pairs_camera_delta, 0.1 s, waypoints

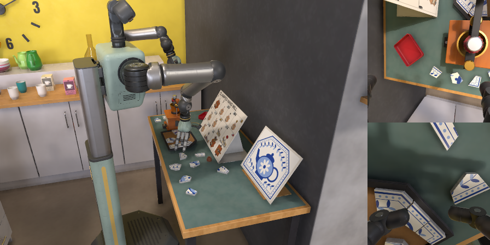R 10 115 1696, 2 90 44, -31 42 -85, 43, tips 0 -31 129, 23 101 131, 0 30 130, -23 103 129. L -24 -298 1942, 37 87 33, -91 40 -4, 126, tips 0 76 145, 23 -103 129, 0 -74 147, -23 -103 129. Base. Camera 903, -3 -90 -44

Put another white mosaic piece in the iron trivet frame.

R: position x=-2 y=+7 z=-14 rotation rx=-0.8 ry=-24.9 rz=-12.6 grip=-1 thumb thumb_x=+0 thumb_y=+0 thumb_z=+0 index index_x=+0 index_y=+2 index_z=-2 middle middle_x=+0 middle_y=+0 middle_z=+0 ring ring_x=+0 ring_y=+0 ring_z=+1 | L: position x=+0 y=+0 z=+0 rotation rx=+0.1 ry=+0.0 rz=+0.0 thumb thumb_x=+0 thumb_y=+0 thumb_z=+0 index index_x=+0 index_y=+0 index_z=+0 ring ring_x=+0 ring_y=+0 ring_z=+0 | base forward=+0 left=+0 turn_left=+0.0
